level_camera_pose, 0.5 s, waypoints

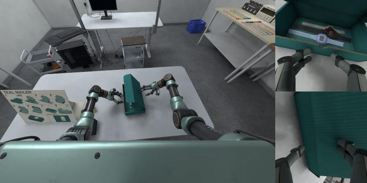R 52 672 416, -79 61 -11, -60 -79 -9, 87, tips 0 -53 145, 12 51 147, -12 52 147. L -144 727 385, 71 70 10, 26 -13 -96, 49, tips 0 34 146, 12 -33 147, -12 -33 147. Base. Head 0 57. Camera 773, 0 84 54, 100 0 0
R513668354421561489440421491087t500500500i500500500m500500500 L464682346571570510526487404049t500500500i500500500m500500500 B500500500 E500500

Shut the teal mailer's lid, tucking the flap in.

R506674353425566489435425491089t500499500i500502500 L464682346571569510526487404051t500501501i500499500
